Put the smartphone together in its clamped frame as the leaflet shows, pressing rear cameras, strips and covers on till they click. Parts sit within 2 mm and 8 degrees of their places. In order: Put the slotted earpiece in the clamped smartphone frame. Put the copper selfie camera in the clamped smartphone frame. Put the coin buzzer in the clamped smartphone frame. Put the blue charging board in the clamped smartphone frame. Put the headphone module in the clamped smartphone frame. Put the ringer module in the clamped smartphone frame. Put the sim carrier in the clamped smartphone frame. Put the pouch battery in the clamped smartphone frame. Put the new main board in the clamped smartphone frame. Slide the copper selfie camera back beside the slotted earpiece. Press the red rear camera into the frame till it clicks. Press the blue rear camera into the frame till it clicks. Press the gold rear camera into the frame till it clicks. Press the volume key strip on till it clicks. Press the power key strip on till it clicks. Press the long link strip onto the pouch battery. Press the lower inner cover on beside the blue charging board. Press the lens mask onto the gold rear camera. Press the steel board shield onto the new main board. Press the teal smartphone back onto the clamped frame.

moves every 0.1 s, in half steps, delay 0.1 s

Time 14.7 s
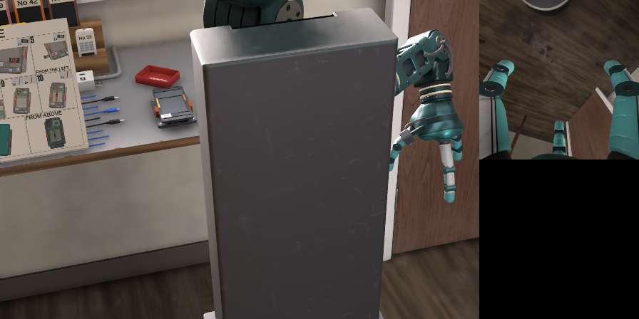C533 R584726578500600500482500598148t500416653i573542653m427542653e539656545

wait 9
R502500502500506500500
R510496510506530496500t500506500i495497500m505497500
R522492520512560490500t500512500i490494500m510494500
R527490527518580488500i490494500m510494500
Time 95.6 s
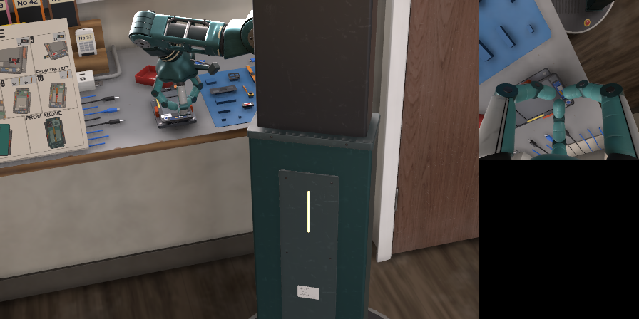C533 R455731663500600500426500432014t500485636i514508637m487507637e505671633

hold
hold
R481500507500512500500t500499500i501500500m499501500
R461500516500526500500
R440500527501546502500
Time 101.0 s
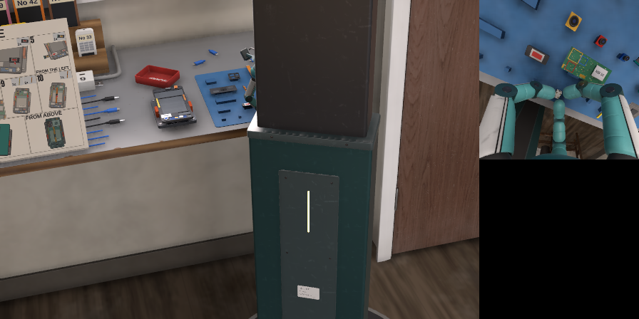C533 R510741673500600500598500520015t500484636i514508637m486508637e542677613

hold
Rt500504500i495497499m505497499
Rt500501498i497498497m503498497
Rt500503497i495497495m505497495
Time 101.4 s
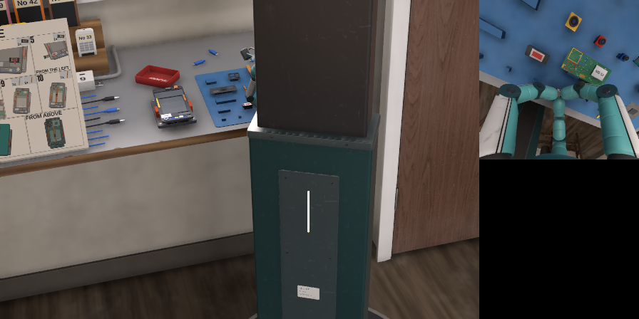C533 R510741673500600500598500520007t500488637i510506638m490506638e542677613

R500500500
R500496500i495497496m505497496
R500492500
R500488500
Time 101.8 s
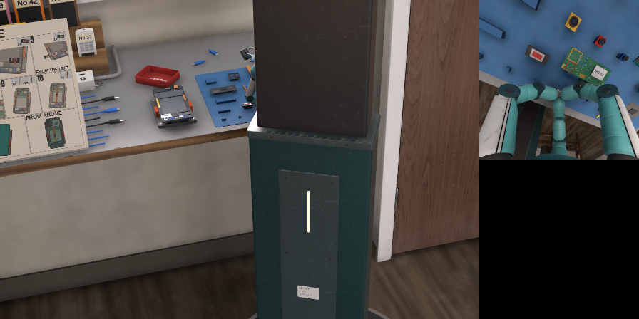C533 R510741673500600500598500520008t500488636i510506637m490506637e542677613

R500486500
R500488500
R500492500
hold
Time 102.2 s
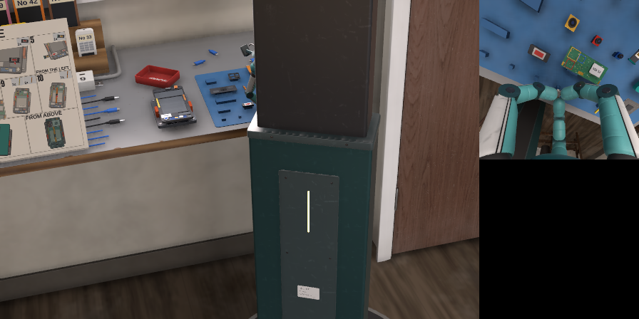C533 R510738673500600500598500520008t500488636i510506637m490506637e542677612

R500498500
hold
hold
R480496496t500505497i493496495m507496495
R456494492
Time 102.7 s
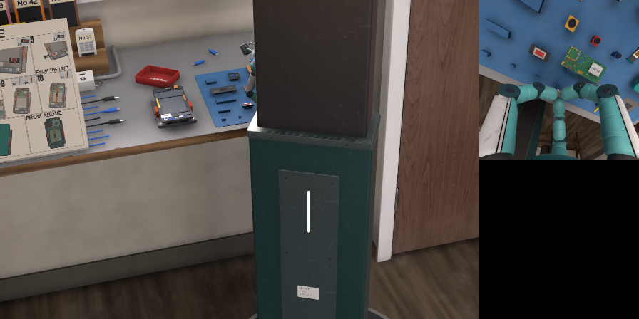C533 R509738673500600500598500520008t500488636i510506637m490506637e542677612

R430492487
R411492485
R396492481500498500500
R388490478
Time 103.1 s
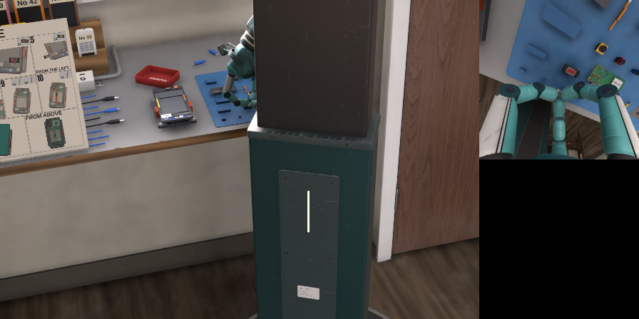C533 R491736670501600500598499521008t500488636i510506637m490506637e543678618

R385490478499498503500
R390490479
R405492481
R422494484
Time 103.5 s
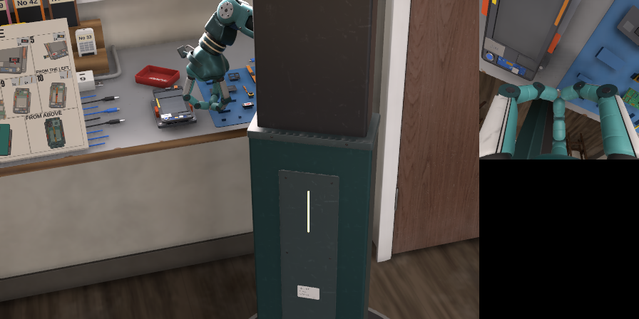C533 R468734666501600500598499522008t500488636i510506637m490506637e535678627

R448502489
R471508494
R488506497
R496502500501498502500
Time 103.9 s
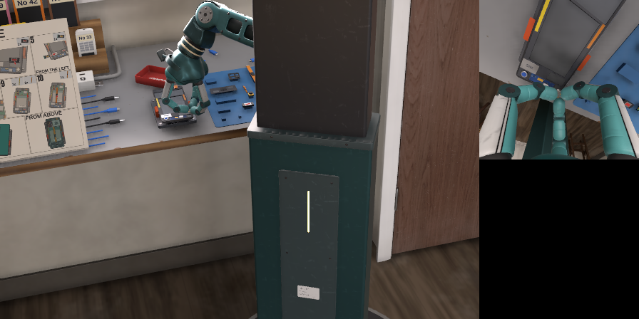C533 R460735664501600500598500521008t500488636i510506637m490506637e531677630

hold
hold
R500506500
R500510500
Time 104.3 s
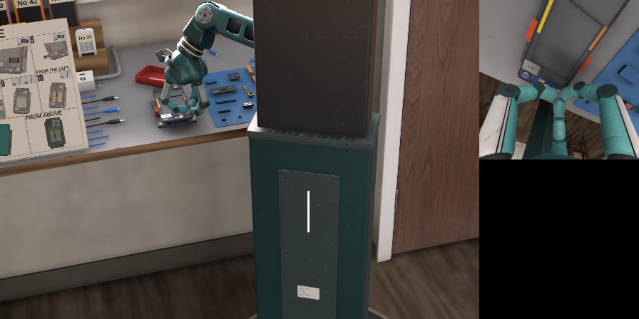C533 R460735664500600500598500522008t500488636i510506637m490506637e531677630

R500510500
R500506500
R500504500
R497502499
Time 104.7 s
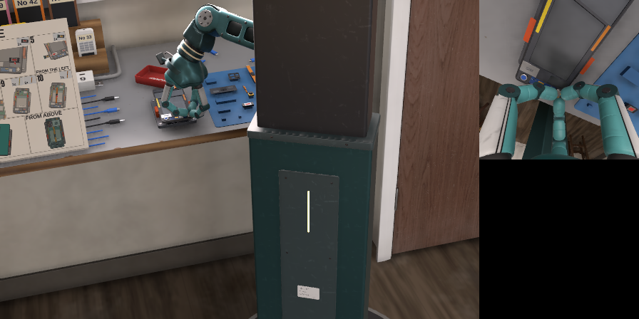C533 R460737664500600500597500522008t500488636i510506637m490506637e531677630

R499502498
R501500497
R502500499
R503500501
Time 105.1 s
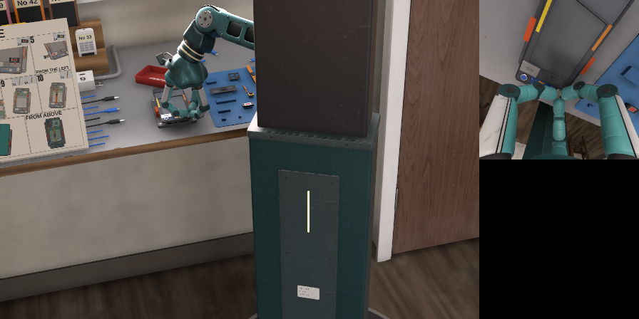C533 R460737664500600500597500522008t500488636i510506637m490506637e531677629

hold
R502500504
R499502503
hold
